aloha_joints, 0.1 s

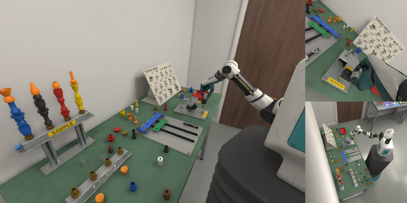R joints 21 33 113 44 -92 -6, 496 -323 136, 0 -1 -100, 92 39 -1, 6, tips 16 31 124, 17 60 125, 7 45 63, -10 43 56, -22 42 51. Torso joints 378. Base. Camera 20 438 510, 73 -51 -44, -58 -82 -1
[0.370, 0.580, 1.976, 0.776, -1.608, -0.101, 0.06, 0.016, 0.031, 0.124, 0.017, 0.060, 0.125, 0.007, 0.045, 0.063, -0.010, 0.043, 0.056, -0.022, 0.042, 0.051, 0.378, 0.000, 0.000, 0.000]

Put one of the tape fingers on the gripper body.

[0.377, 0.584, 1.980, 0.781, -1.618, -0.096, 0.07, 0.016, 0.029, 0.124, 0.016, 0.062, 0.125, 0.007, 0.045, 0.063, -0.010, 0.043, 0.056, -0.021, 0.042, 0.051, 0.378, 0.000, 0.000, 0.000]
